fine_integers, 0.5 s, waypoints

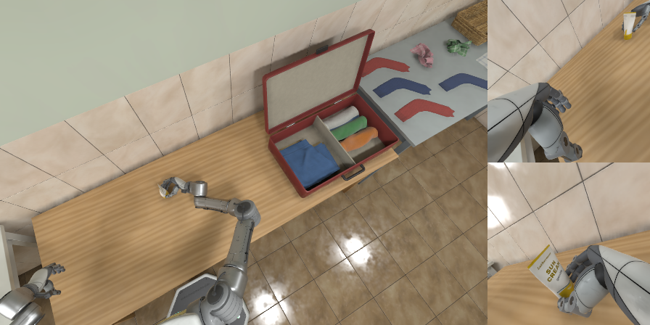R 727 -145 52, 0 86 -50, 100 0 0, 39, tips 14 21 134, 25 77 136, 7 75 136, -11 71 132. L 482 378 232, -20 3 -98, -97 14 21, 74, tips 11 -6 134, 24 -96 135, 7 -96 135, -11 -96 131. Base. Camera 141 -330 1459, 35 -19 -92, -46 -89 1
72665,-14519,5229,-15865,-15860,-9072,3889,1370,2091,13407,2490,7717,13577,654,7483,13562,-1091,7050,13166,48233,37751,23202,19637,-22612,-2334,7382,1131,-609,13380,2439,-9614,13507,654,-9608,13490,-1138,-9625,13122,0,0,0

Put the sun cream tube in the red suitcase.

71116,-15247,12763,-17116,-17018,-7591,2440,1461,3122,13284,2416,6994,13455,648,7081,13458,-1093,7043,13168,48231,37732,23210,19637,-22612,-2337,7358,1098,-570,13364,2462,-9617,13471,723,-9600,13505,-1132,-9666,13167,-2,4,0
